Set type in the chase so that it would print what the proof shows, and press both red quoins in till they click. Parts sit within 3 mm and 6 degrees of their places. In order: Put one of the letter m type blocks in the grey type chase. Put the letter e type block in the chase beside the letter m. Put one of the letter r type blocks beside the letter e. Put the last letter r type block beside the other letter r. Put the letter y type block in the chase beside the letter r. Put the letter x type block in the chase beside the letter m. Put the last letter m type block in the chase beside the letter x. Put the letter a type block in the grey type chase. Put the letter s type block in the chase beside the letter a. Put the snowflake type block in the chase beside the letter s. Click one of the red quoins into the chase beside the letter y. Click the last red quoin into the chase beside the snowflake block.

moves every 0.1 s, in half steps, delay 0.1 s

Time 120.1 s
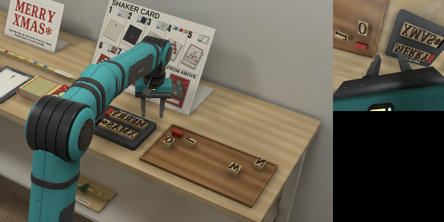C537 R505771597499600501401499513045

R605520450500582498500
R575520463499560498500
R545516478499536498500
R523510489499518498500
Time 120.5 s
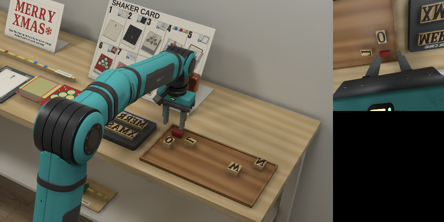C537 R518774591499600501412499548045

hold
hold
hold
hold
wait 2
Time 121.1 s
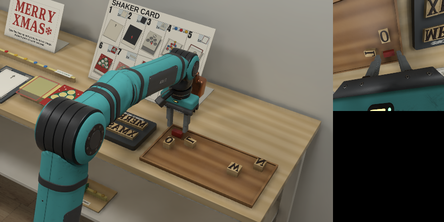C537 R520775590500600500414500551045

hold
R497498499
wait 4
R501506497
R501514497
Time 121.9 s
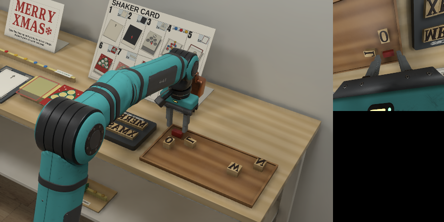C537 R519775590500600500414500551045

R501522497
R499526498
R499522498
R499518498
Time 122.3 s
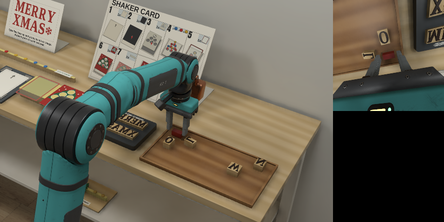C537 R519779590500600500414500551045

hold
hold
hold
R501498497500500500479
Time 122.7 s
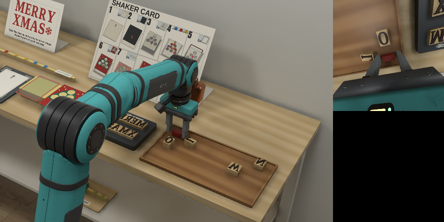C537 R519781590500600500414500551045

hold
hold
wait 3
R499486498
R499470498
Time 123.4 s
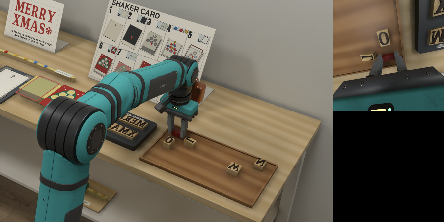C537 R520781590500600500414500551033

R496450500500502500500
R488436500500506500500
R468436505500522500500
R442444509499540498500
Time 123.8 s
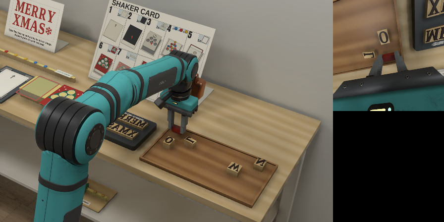C537 R519774590500600500415500552033

R405462518498568497500
R373476524496590498500
R349488529495606497500
R334494532494616497500
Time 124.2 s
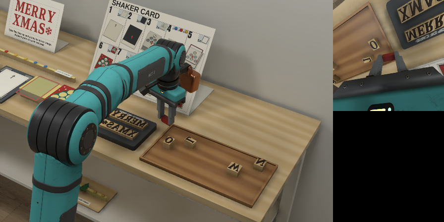C537 R505768593501600499437502578033

R329498533494620498500
R326500533496622500500
R331508532496620501500
R338516530495614503500
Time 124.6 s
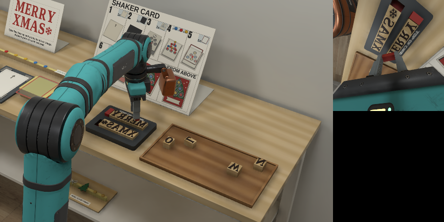C537 R483768598501600496486505599033

R362526525494596504500
R392530519496576503500
R430524511497550503500
R461516506
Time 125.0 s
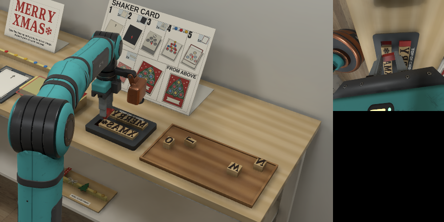C537 R459772603497600493543507590033

hold
hold
R499498498500502500500
hold
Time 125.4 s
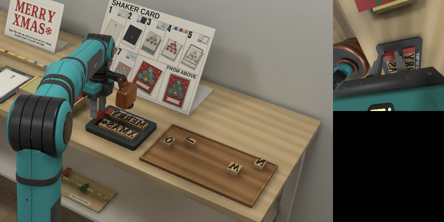C537 R456774603496600493550508586033

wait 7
R502506496
R502514496
R504518495
R504518495
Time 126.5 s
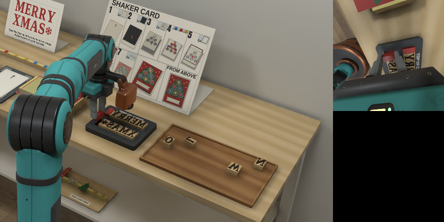C537 R456775603496600493550508586033

R504514495
R502510496
R502508499
R503506501502502499500
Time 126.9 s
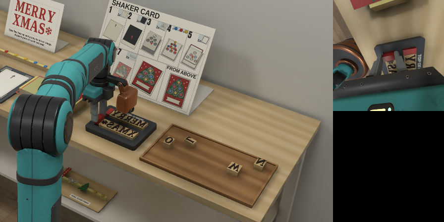C537 R456778603496600493550508586033

R503508501507502496500
R499508498512500493500
R498510497514500492500
R498512497
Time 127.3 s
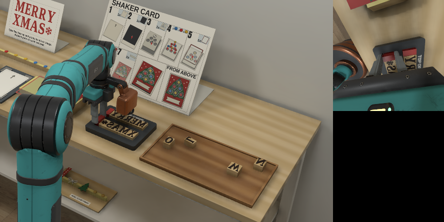C537 R457779603498600496551504586033

R500512496507500496500
R501510497
R501506497
hold
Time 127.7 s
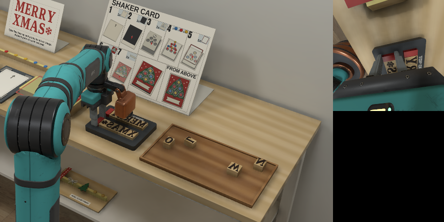C537 R456781603500600500551500586033

hold
hold
R501498497
R502494496
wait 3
R502494496500500500514
R502494496500500500513
hold
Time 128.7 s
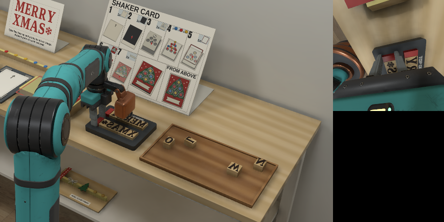C537 R456781603500600500551500586037

R499496498
R499492498
R499484498
R499468498
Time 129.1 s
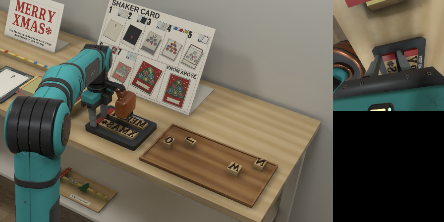C537 R456780603500600500551500586046

R499446498
R492424498
R484406496
R474394495500500500540
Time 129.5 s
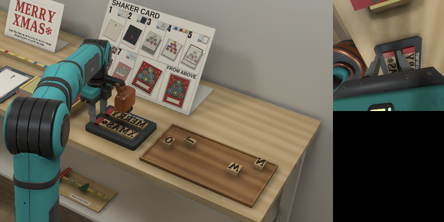C537 R456775603500600500551500586046

R464386493500500500540
R459386494501500502540
R456388493501500502531
R461398493
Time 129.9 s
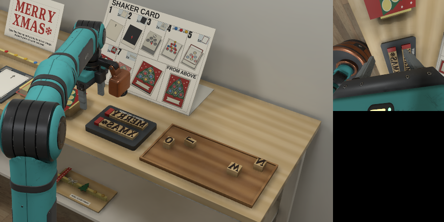C537 R451757603500600500551500586098

R466412494500500500500
R475434494
R486456496
R494474497
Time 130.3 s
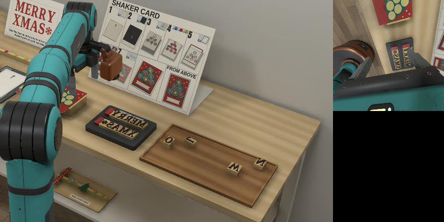C537 R446744602500600500551500586101

hold
hold
hold
hold
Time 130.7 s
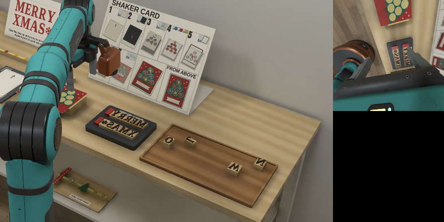C537 R445742602500600500551500586101

hold
hold
hold
hold
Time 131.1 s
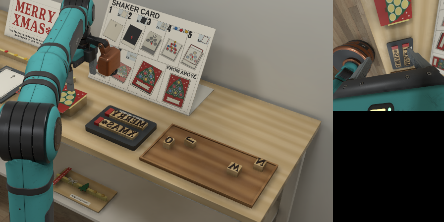C537 R445742602500600500551500586101

hold
hold
hold
hold
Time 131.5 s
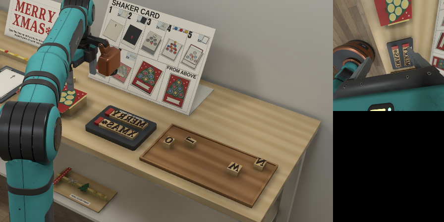C537 R445742602500600500551500586101

done
